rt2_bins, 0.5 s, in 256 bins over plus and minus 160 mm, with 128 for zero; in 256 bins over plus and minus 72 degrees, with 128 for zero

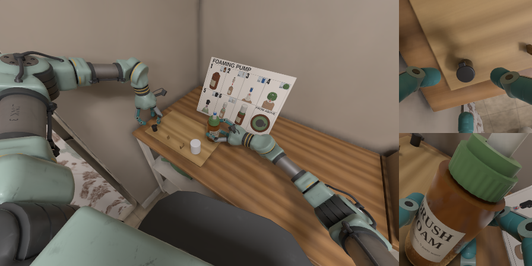R 595 128 862, 31 93 -19, 95 -32 0, 52, tips 0 -54 148, 20 14 147, -19 15 148. L 524 432 885, 0 -1 -100, -8 -100 1, 60, tips 0 38 146, 33 -19 146, -33 -19 146. Base. Head 20 47. Camera 101 29 1367, 64 23 -74, 34 -94 0

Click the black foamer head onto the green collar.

0 128 128 128 128 128 128 189 128 128 128 128 128 128 128 128 128 128 127 95 129 128 128 171 128 122 128 123 131 128 133 131 128 128 128 128 128 128
